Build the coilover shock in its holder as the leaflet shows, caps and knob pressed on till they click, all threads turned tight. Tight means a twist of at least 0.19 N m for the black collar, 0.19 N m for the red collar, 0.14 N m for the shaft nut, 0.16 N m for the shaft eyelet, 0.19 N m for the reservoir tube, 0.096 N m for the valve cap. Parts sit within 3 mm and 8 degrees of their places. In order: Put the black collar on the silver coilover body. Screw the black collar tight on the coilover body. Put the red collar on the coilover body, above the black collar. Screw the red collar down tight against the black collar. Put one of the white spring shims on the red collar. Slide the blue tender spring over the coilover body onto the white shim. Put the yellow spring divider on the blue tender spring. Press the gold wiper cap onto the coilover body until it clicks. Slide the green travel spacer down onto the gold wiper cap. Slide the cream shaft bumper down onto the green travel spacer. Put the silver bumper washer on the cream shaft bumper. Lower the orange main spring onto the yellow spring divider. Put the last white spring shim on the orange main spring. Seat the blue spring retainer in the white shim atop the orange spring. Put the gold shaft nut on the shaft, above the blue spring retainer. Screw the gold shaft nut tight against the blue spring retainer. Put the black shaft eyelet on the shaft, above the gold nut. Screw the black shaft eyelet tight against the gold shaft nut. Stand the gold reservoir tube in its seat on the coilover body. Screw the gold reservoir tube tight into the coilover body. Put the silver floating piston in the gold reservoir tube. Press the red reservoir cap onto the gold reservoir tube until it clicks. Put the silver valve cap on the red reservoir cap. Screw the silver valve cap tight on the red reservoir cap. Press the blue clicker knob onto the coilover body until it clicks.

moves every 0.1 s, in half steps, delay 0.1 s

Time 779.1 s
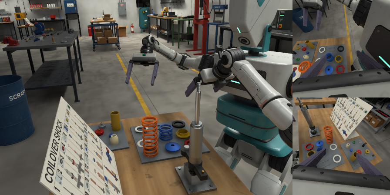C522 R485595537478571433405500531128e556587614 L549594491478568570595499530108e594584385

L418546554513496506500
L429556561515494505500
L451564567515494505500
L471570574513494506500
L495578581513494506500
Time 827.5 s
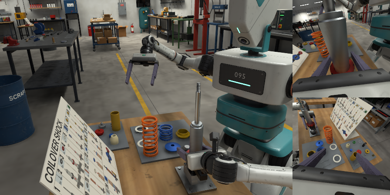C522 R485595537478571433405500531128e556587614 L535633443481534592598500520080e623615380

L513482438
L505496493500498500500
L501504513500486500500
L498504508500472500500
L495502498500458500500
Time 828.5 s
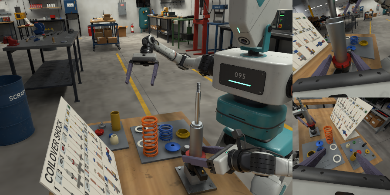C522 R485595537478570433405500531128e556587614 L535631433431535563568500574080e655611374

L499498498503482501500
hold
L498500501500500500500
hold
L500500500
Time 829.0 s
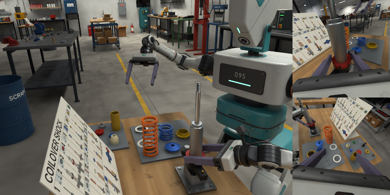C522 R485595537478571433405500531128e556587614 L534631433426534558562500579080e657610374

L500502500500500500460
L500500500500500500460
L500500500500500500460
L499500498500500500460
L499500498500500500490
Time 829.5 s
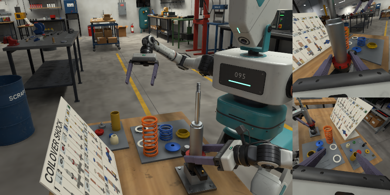C522 R485595537478571433405500531128e556587614 L534631433426534558562500579073e657610374

L500500500500500500490
L500500500500500500490
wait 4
L501502502499518498500
L504502502499534498500
L506502503500542500500
L506500503500548500500
L506500503500548500500
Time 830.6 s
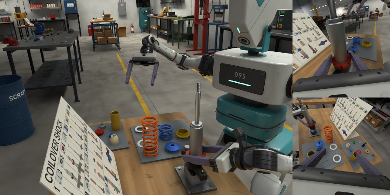C522 R485595537478571433405500531128e556587614 L535631434444535576580500559074e647613375

L506500503500544500500
L507500501498540501500
L507500501498536501500
L504500502498522501500
hold
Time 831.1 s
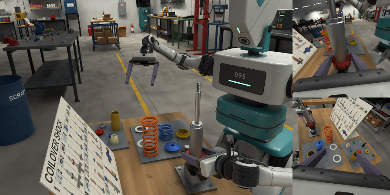C522 R485595537478571433405500531128e556587614 L537631434469535589594500533073e633614377

hold
L501500502501506502500
hold
hold
L499500503500506500515
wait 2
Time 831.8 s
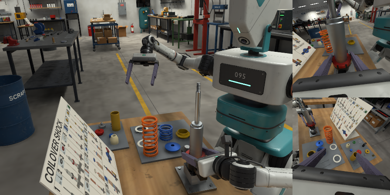C522 R485595537478571433405500531128e556587614 L537631434469534589594500533073e632614377

hold
hold
hold
hold
L502500499
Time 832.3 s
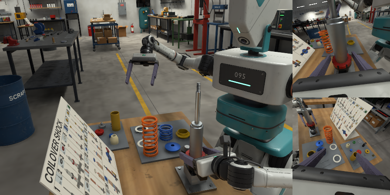C522 R485595537478571433405500531128e556587614 L537631435471534590595500531088e631614377

hold
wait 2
R501526493498490501486e498518497 L503480489
R501554486494478501461e495536491 L509460474
R499580478489468501500e486552483 L516446459498498501500
R499600470488460502500e479550480 L523440448496494500500
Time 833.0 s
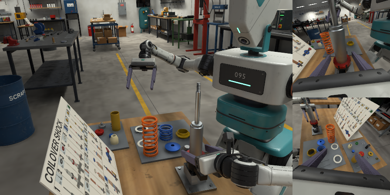C522 R485609533491566426401500512089e554594612 L539622428470535589595500532088e633610375

R499616466487454501500 L535448432492486498500
R501622465487452501500 L548460418490480494500
R504614466489464501500 L553466408487476494500
R504600470494480501500 L555468402487476494500
R505576476498490501500e478490494 L557468401486476492500
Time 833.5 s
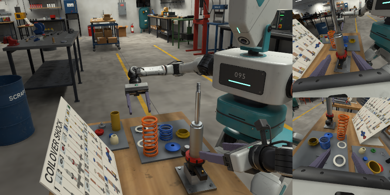C522 R486637525516559420402500480089e545596607 L551612406456545577587500549088e653598369

R504552482 L556468404488476491500
R501526490502502499500 L550470414489478493500
L543476425491480492500
L532482443492486493500
R500500500 L522488462495492496500
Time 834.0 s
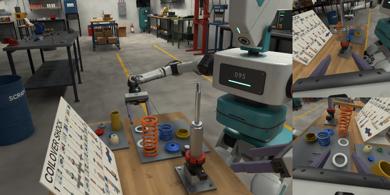C522 R486643522517559421402500480089e543595607 L564605384446556562576500565088e668588369

L511494482499496498500
hold
hold
hold
hold
R500520500
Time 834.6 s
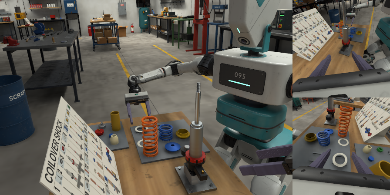C522 R486643522517559421402500480089e543595607 L566604382445557561574500567088e669587369

R500540500
R498542501
R501534502
R500520500
R500508500
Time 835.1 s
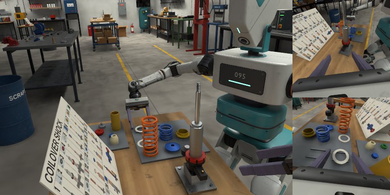C522 R486653522517559421402500480089e542596606 L566604382445557561575500567088e669587369

hold
hold
R500500500500500500473
hold
hold
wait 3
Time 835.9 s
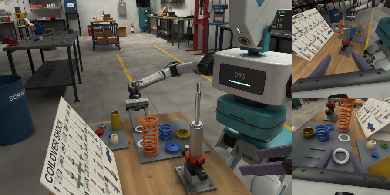C522 R486653522517559421402500480071e542596606 L566604382445557561575500567088e669587369

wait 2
R500476500
R500448500
R501422502
R501402502
R502388499
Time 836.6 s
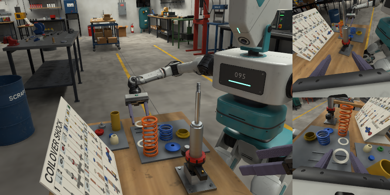C522 R486636523516559421402500480071e544595607 L566604382445557561575500567088e669587369

R502380499
R500376500e483476498
R500376500
R502388499
R500406500
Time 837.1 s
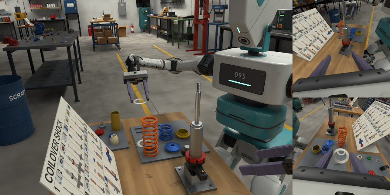C522 R486606523516559421402500480071e539590607 L566604382445557561575500567088e669587369

R499428498
R499452498
R500476500
R500492500
hold
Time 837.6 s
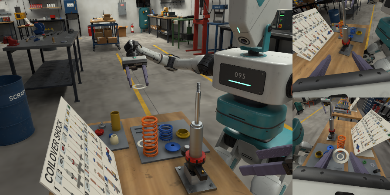C522 R486592523516559421402500480071e536586605 L566604382445557561575500567088e669587369

hold
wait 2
R497500499
R496498498500502500500
R496496498500504500500
R494494497500506500500
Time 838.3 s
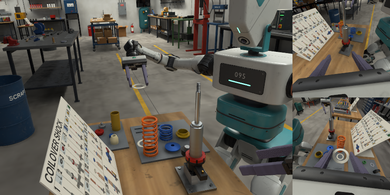C522 R486592522515559421402500481071e536586605 L566604382445557561575500567088e669587369

R491494496500506500500e495508496
R490494494500506500500e494512494
R489492493500508500500e494512494
R490490490500510500500e494510494
R487488489500510500500e491510492
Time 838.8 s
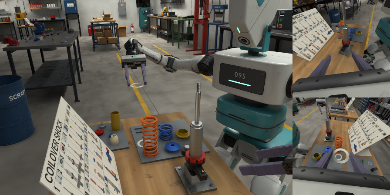C522 R483590521510559420401500487071e534588604 L566604382445557561575500567088e669587369

R485484486498510501500e488506491
R484484484498510501500e488504491
R483482482500510500500e484502488
R483480478500510500500e481498488
R483476475500510500500e482492489
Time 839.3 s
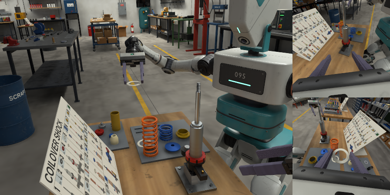C522 R479585516503559419400500497071e530589601 L566604382445557561575500567088e669587369

R485474474500508500500e482488489
R487474473498506501500e482486489
R489476472498504501500e482484489
R491476473500504500500e482478489
R493476476e486478492
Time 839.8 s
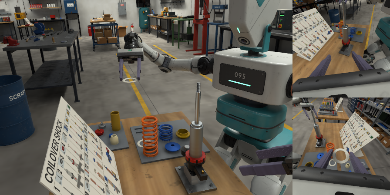C522 R475578508497559419400500503071e525583598 L566604382445557561575500567088e669587369

R496480477e491472496
R497484479e495474498
R499488482e494486497
R501492486498498501500e492498493
R501492486e485512486
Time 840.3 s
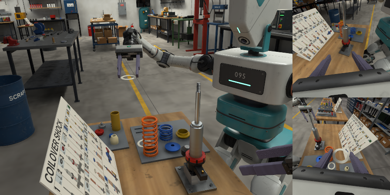C522 R475574503497559419400500503071e523578597 L566604382445557561575500567088e669587369

R502490483500498500500e473520472
R506486474500496500500e464524461
R510480465500492500500e456528447
R514474455500492500500e454522439
R517470449500490500500e456506438
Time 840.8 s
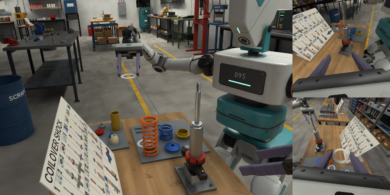C522 R476569495501559419400500499071e513584585 L566604382445557561574500567088e669587369

R520466447500490500500e458492439
R525462442500490500500e464486440 Le502494499
R530458439498488501500e467482438
R536454438498486501500e473474444
R542454440500488500500e476466445
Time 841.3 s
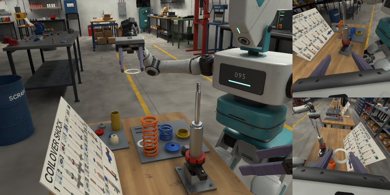C522 R483560480509559420401500488071e503580568 L566604382445557561574500567088e669585369

R544452440499488498500e479464447
R551452439497488499500e482466448
R566458435498484501500e487464445
R587468430498478501500e489464444
R599480432498472501500e493474447
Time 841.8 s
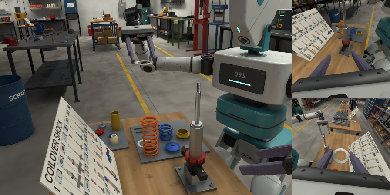C522 R498548463520559422403500475071e499570552 L566604382445557561575500567088e669585369

R600490441497472499500e495480450
R592498452499474498500e497484458
R581502461499476498500e498490469
R567504471499480498500e500492475
R549504481500486500500e500496479
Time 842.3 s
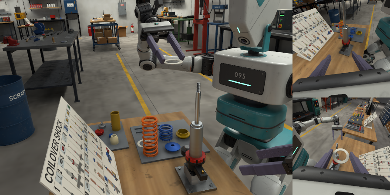C522 R524546449539559429412500452071e498565542 L566604382445557561575500567088e669586369

R531504489498492501500e500496488
R513502495
R502500499499498498500
hold
hold
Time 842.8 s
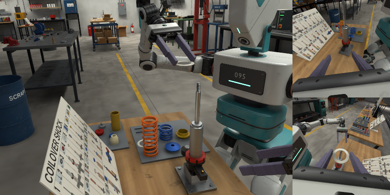C522 R529547447543558431415500447071e498565540 L566604382445557561575500567088e669586369

R503516494
R507532484501502502500
R516530468
R526518453
R533512440
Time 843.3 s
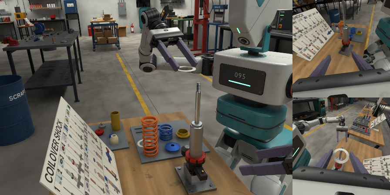C522 R533552440542559431415500447071e498567537 L566604382445557561575500567088e669586369

R535510436
R529516449500500500500
R518528467
R507550484
R502570496
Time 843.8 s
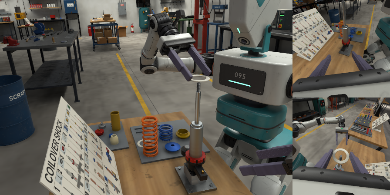C522 R539560428542559432415500447071e498570529 L566604382445557561575500567088e669586369

R498590501
R498604501
R500600500
R500586500
R498566501
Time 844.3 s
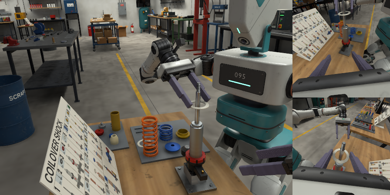C522 R539583428542559431415500447071e498585537 L566604382445557561575500567088e669586369

R498546501
R501524502
hold
R500500500
hold
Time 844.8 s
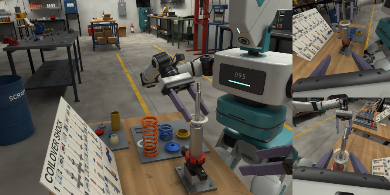C522 R539592429542559432415500447071e499589539 L566604382445557561575500567088e669586369

hold
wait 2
R498516501
R497530502
R497538502
R498540501
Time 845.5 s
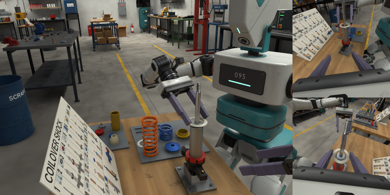C522 R539598429542559432415500447071e500591541 L566604382445557561575500567088e669586369

R500554500
R500572500
R500586500
R500592500
R500582500
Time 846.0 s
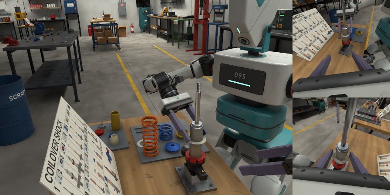C522 R539620429543559432415500447071e503601545 L566604382445557561575500567088e669586369

R498562501
R498544501
R500528500
R500514500
hold
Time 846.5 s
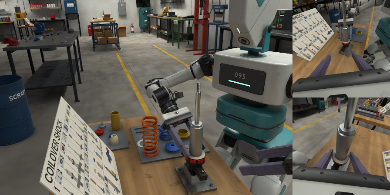C522 R539628429542559431415500447071e505606548 L566604382445557561575500567088e669586369

R500502500
hold
R500502500500500500514
hold
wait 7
Re514528492
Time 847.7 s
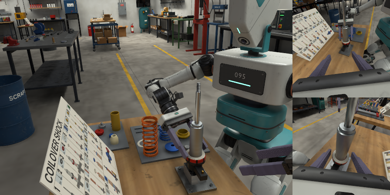C522 R539628429542559431415500447085e505606548 L566604382445557561575500567088e669586369

Re526550485
Re529554481
Re531552478
Re535552476
Re533544477
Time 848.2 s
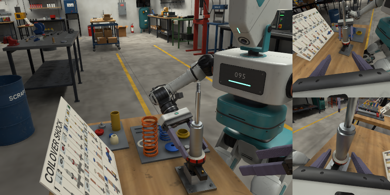C522 R539628429542559431415500447085e513620543 L566604382445557561575500567088e669586369

hold
hold
hold
R487494521
R472486544
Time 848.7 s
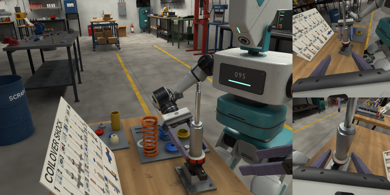C522 R539628429542559432415500447085e515623543 L566604382445557561575500567088e669586369

R459476562502500499500 L500500500
R454462572
R451440572506498503500e480462537
R451418567510496506500
R450406563510496506500
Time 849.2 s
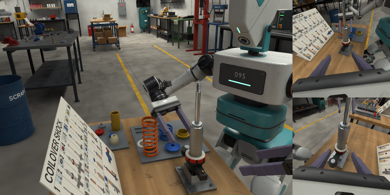C522 R525614449541563434415500447085e510613554 L566604382445557561575500567088e669586369

R450406563510496506500
R453420568507496505500
R458440572506496503500
R465468575504494502500
R469492580501494502500
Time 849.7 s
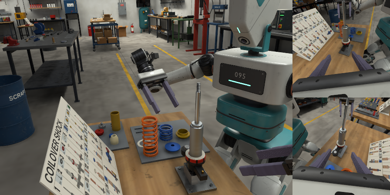C522 R513596468541568440417500444085e505600560 L566604382445557561575500567088e669586369

R477520585499494498500
R481542589498492497500
R486564593494492494500
R489578594492492493500e566476612
R492576587494492494500e563462600
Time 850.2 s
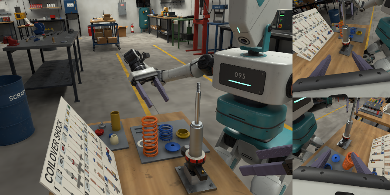C522 R508609493548564439421500438085e518599586 L566604382445557561575500567088e669586369

R492566578495494496500e550464568
R493568573495494496500e543484547
R494572575495494496500e539514528
R498576565497494495500e533534513
R507580540498496497500e525536504
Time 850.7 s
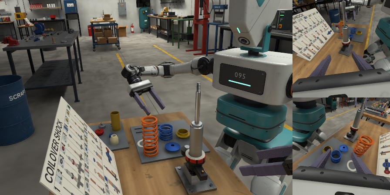C522 R506627513553558439425500434085e530598598 L566604382445557561575500567088e669586369

R512574514499496498500
R513560499
R509542492
hold
R502504499
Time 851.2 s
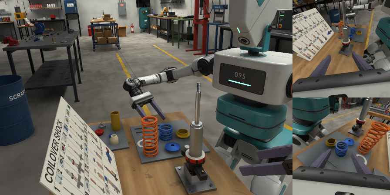C522 R509641514555557439426500433085e533604598 L566604382445557561575500567088e669586369

hold
hold
hold
R512514484
R526528469
R535536460
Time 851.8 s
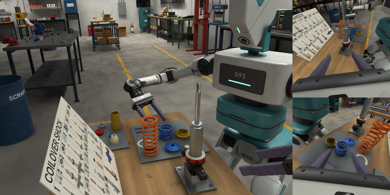C522 R511644511555557439426500433085e534606597 L566604382445557561575500567088e669586369

R536538459
R530536467
R518530478
R508516491
R502504496
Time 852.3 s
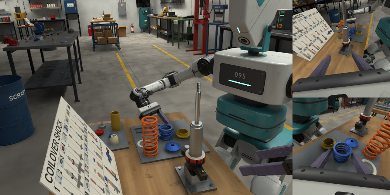C522 R518652503555557439426500433085e536611595 L566604382445557561575500567088e669586369

hold
R500500500500500500473
hold
hold
hold
